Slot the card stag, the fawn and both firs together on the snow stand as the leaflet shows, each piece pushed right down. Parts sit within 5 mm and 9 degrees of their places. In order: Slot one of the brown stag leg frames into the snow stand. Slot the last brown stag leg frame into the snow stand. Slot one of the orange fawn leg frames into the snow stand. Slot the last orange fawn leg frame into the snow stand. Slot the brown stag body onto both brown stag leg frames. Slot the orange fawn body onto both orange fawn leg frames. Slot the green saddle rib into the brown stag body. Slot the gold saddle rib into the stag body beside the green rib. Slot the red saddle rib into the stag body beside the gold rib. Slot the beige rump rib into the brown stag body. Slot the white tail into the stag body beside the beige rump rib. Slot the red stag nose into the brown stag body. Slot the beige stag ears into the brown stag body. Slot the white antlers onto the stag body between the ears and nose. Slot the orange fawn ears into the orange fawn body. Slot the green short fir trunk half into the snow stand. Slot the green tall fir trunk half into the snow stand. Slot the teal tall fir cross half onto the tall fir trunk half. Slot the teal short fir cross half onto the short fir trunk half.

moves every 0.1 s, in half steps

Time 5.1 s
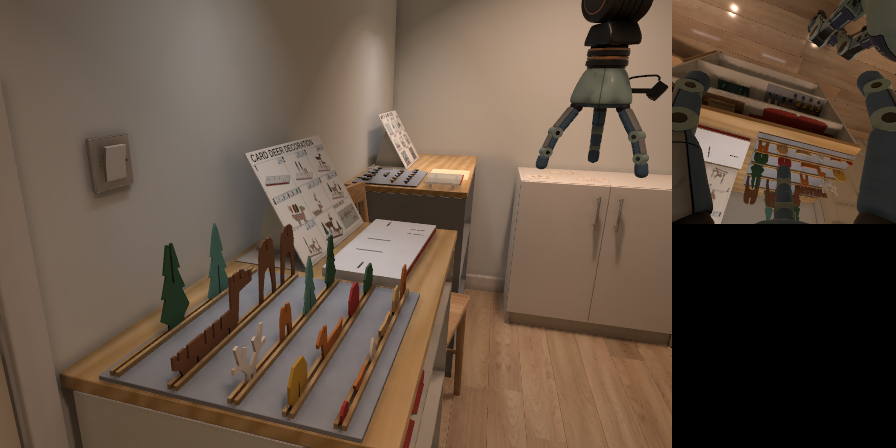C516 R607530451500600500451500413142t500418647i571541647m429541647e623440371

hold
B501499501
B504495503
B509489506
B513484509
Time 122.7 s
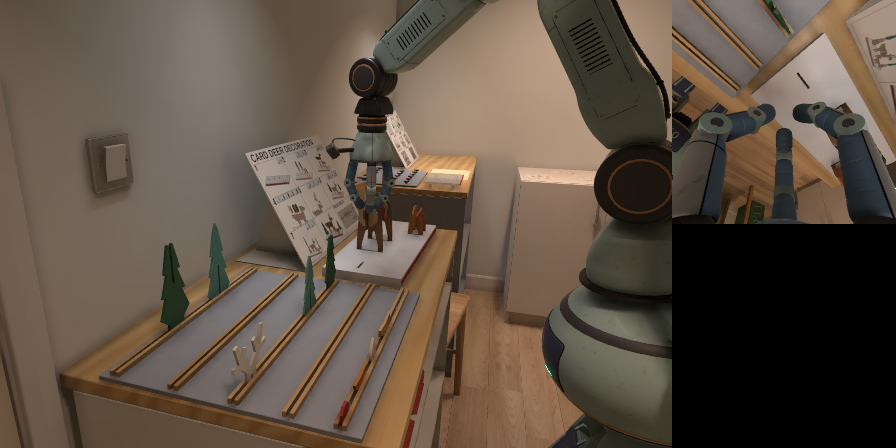C516 R518559490499600500494500600021t500482647i516510647m484509647e579449450

R496510423499464498500
R495512421500464500500
R496512423498464501500
R497512420498464501500
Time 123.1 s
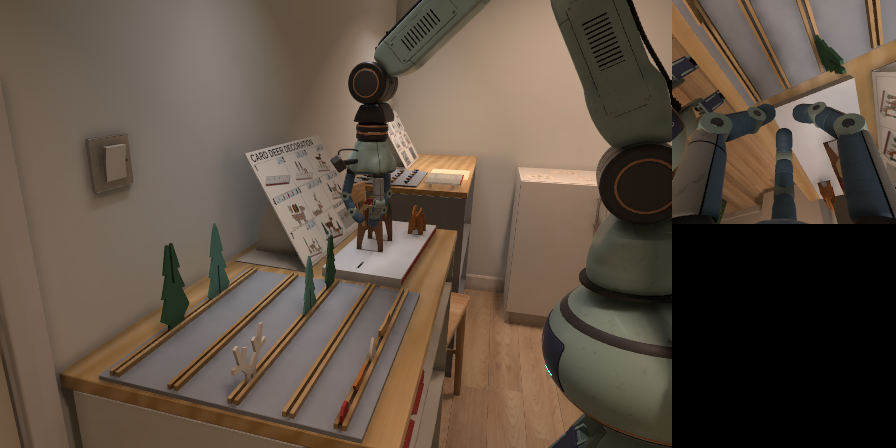C516 R517561475500600500470500595021t500482647i516510647m484509647e580448446

R497514420498464501500
R498514422497464499500
R497514420499462498500
R495516421500462500500
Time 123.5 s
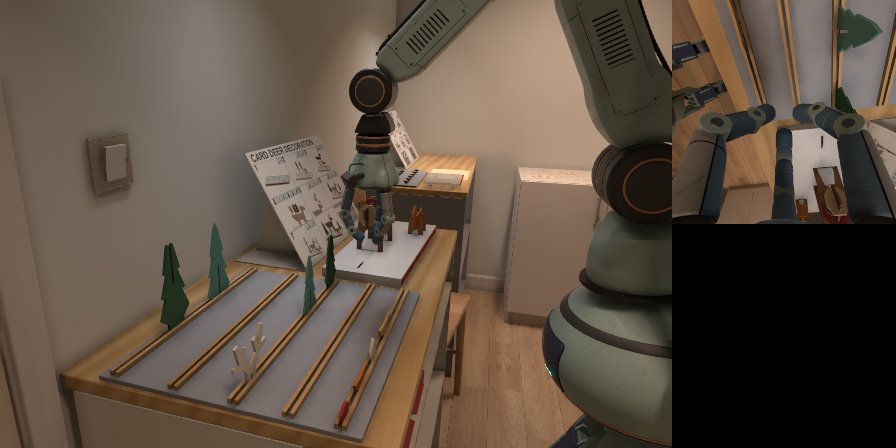C516 R516565457500600500444500583021t500482647i516510647m484509647e580447441

R496518423498464501500
R499520424498466501500
R496518423498464501500
R498520422498464501500
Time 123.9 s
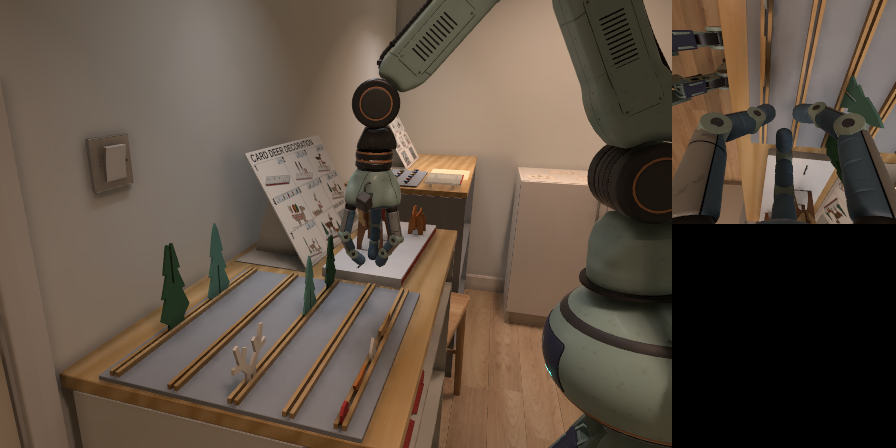C516 R515569440500600500423500564021t500482647i516510647m484509647e578447436

R497522425498464501500
R497524425499464498500
R497526425499466498500
R497530429498472501500
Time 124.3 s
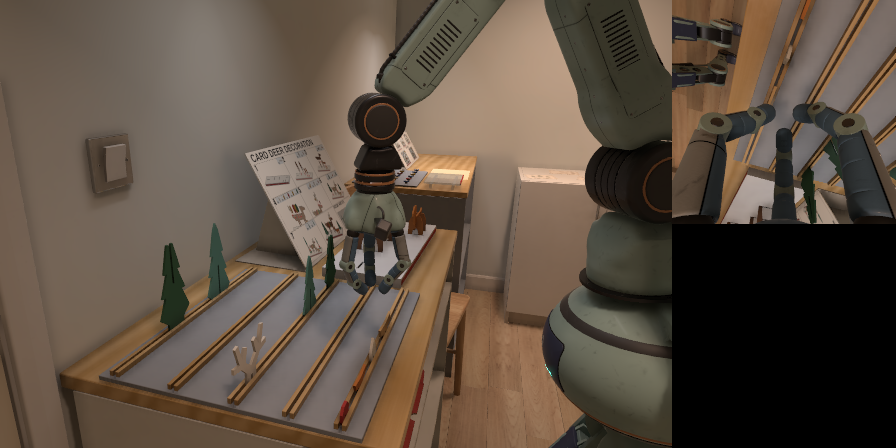C516 R515574423501600500409501541021t500482647i516510647m484509647e573449431

R498532437498480501500
R499530454498488501500
R499526474
R500516491
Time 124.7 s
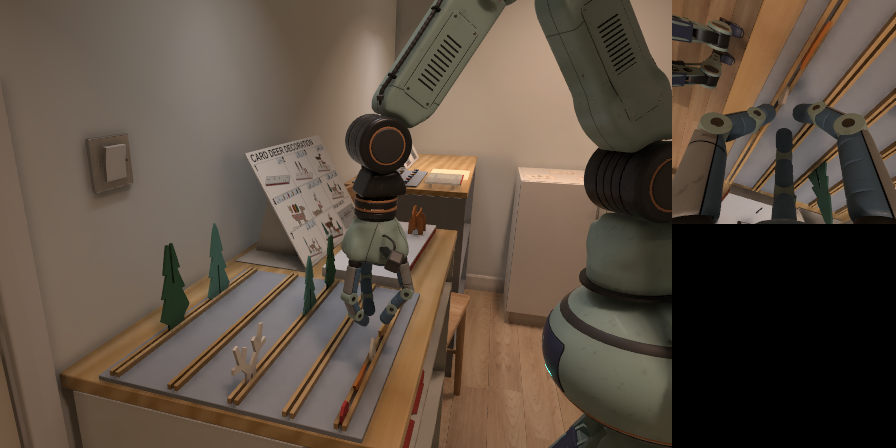C516 R514581413500600500405500532021t500482647i516510647m484509647e568452427

hold
R500500500
hold
R500502500
R498510501
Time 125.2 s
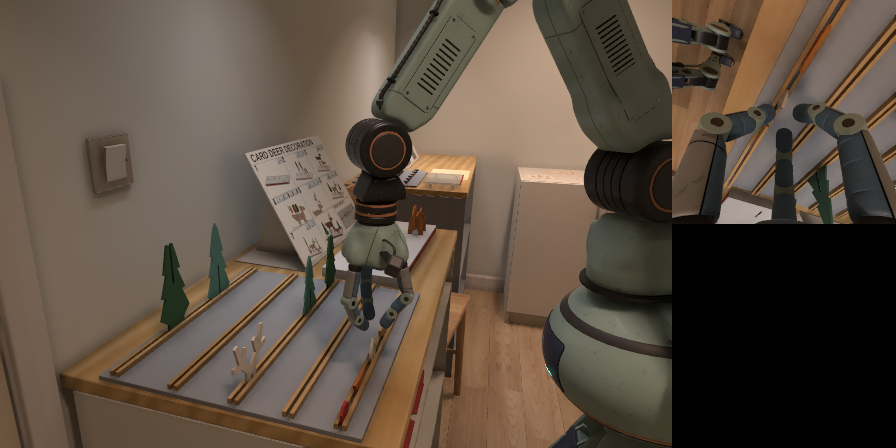C516 R514582413500600500405500532021t500482647i516510647m484509647e567453427

R499522503
R499532503
R499538503t500505500i496497500m504497500
R498534501
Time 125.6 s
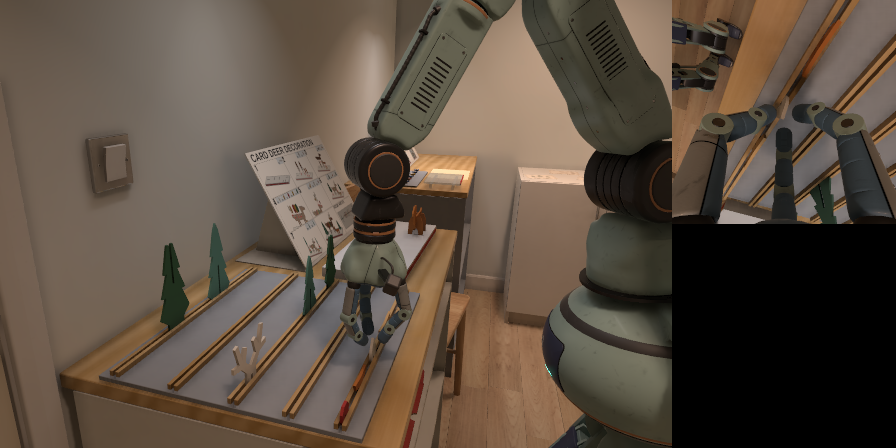C516 R514589413500600500405500532017t500484647i514508647m486508647e563456426

R500526500t500505500i496497500m505497500
R500514500t500505500i495497500m505497500
Rt500505500i495498500m505497500
R500500500500498500500t500505500i495497500m505497500
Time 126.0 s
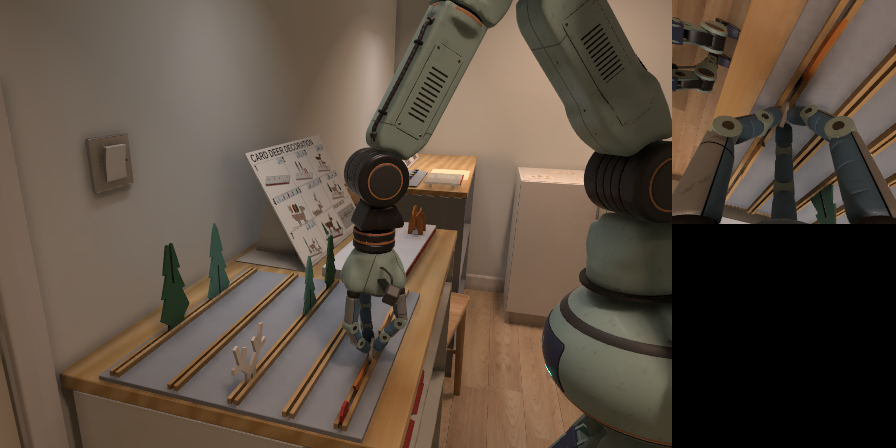C516 R514591413500600500405500532007t500489647i510506647m490506648e560458426

Rt500506497i492495496m508495496
Rt500518489i478487483m523486483
Rt500528479i467480468m533480467
R501498502t500531476i467479465m532479466
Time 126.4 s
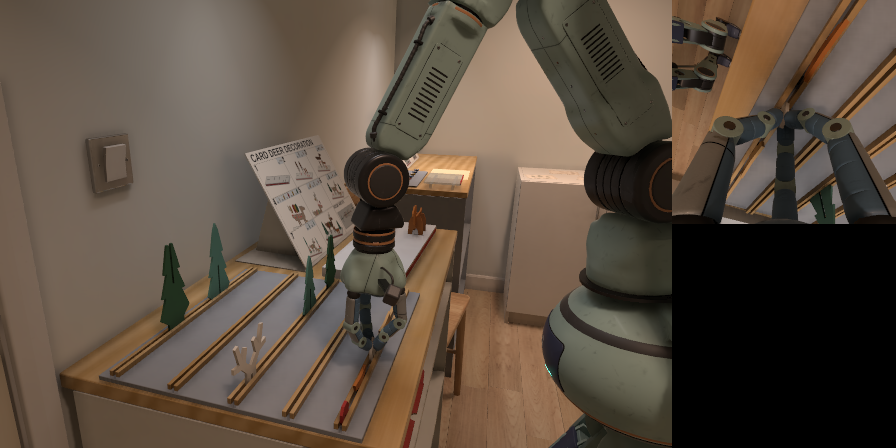C516 R514591413500600500405500531000t500492646i506505645m496505645e560458426

R500486500t500531477i467479466m532478467
R499474503t500530478m532479466
R500464515500504500500
R501460530500508500500
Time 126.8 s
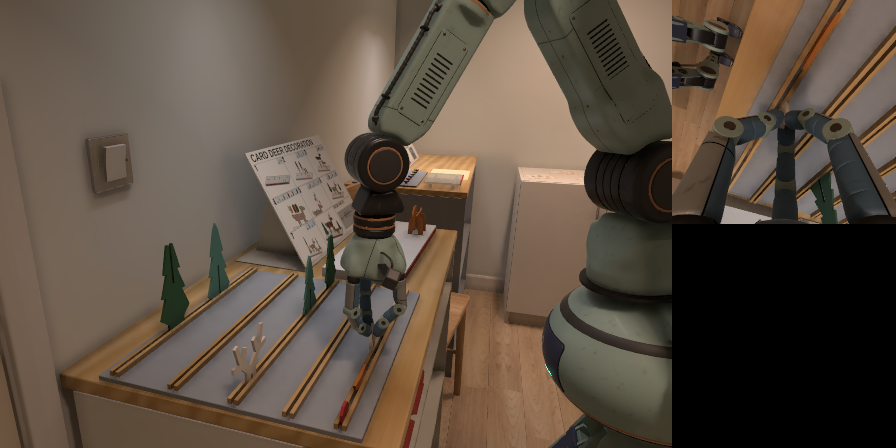C516 R514585415500600500406500533000t500492646i506505645m496505645e564455427

R501458550500516500500
R501458565500524500500
R501462572502530499500
R503466571502536499500
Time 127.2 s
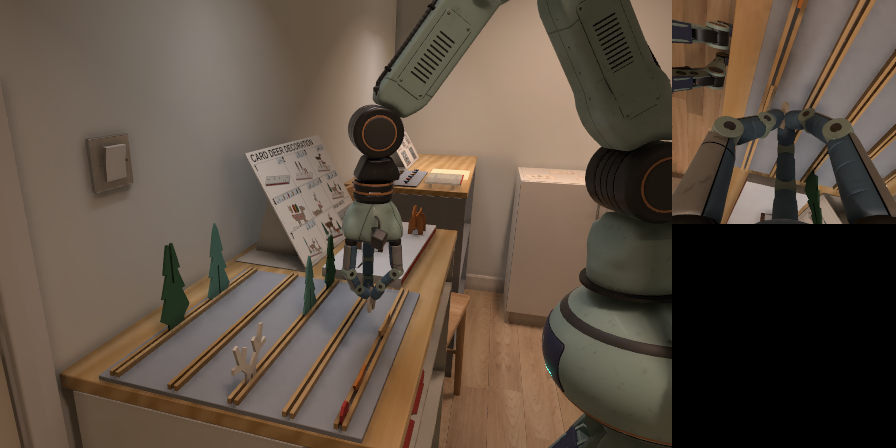C516 R514576431500600500416500554000t500492646i506505645m496505645e573450434

R501470572502538499500
R501472572502536499500
R500472574500536500500
R500474574500536500500
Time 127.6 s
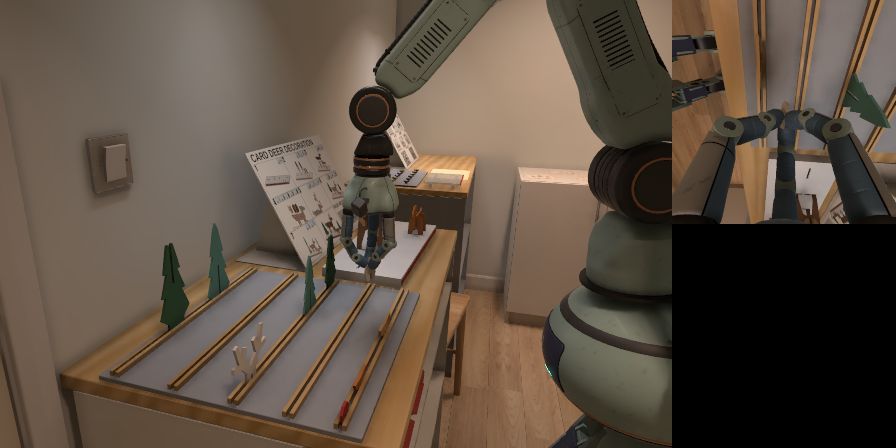C516 R515570445500600499431501573000t500492646i506505645m496505645e576448438

R502476574502536499500
R503476575502536499500
R502476574502536499500
R502478574502536499500
